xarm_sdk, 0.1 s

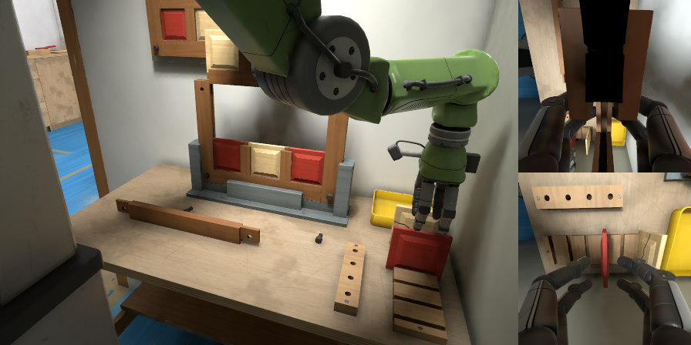R 386 -449 141, 0 0 -100, 100 0 0, 36, tips 19 -26 147, 18 26 147, -18 26 146, -18 -26 147. L 572 -63 359, 0 9 -100, 100 -2 -1, 15, tips 18 14 146, 18 -17 146, -18 -16 146, -18 15 146. Base. Camera -221 -331 470, 86 31 -41, 34 -94 1
right.set_servo_cartesian([386.0, -449.5, 140.7, 179.8, 0.2, 89.9])
right.set_gripper_position(240)
right.move_thumb(18.6, -25.8, 146.5)
right.move_index(18.4, 25.7, 146.5)
right.move_middle(-18.4, 25.7, 146.4)
right.move_ring(-18.4, -26.2, 146.6)
left.set_servo_cartesian([571.7, -62.8, 359.1, -179.7, -4.9, 89.0])
left.set_gripper_position(101)
left.move_thumb(18.3, 14.5, 145.6)
left.move_index(18.4, -16.5, 145.7)
left.move_middle(-18.4, -15.9, 145.9)
left.move_ring(-18.4, 15.3, 145.9)
base.move(0.0, 0.0, 0.0)

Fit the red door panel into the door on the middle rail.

right.set_servo_cartesian([387.0, -448.4, 133.7, 179.8, 0.2, 89.9])
right.set_gripper_position(213)
right.move_thumb(18.6, -22.8, 146.5)
right.move_index(18.4, 22.7, 146.5)
right.move_middle(-18.4, 23.7, 146.4)
right.move_ring(-18.4, -23.2, 146.6)
left.set_servo_cartesian([572.1, -62.9, 354.3, -179.7, -4.9, 88.9])
left.set_gripper_position(1)
left.move_thumb(18.9, -15.4, 127.7)
left.move_index(19.4, 22.5, 121.7)
left.move_middle(-17.4, 24.1, 120.8)
left.move_ring(-17.4, -21.6, 124.8)
base.move(-0.2, 0.0, 0.0)
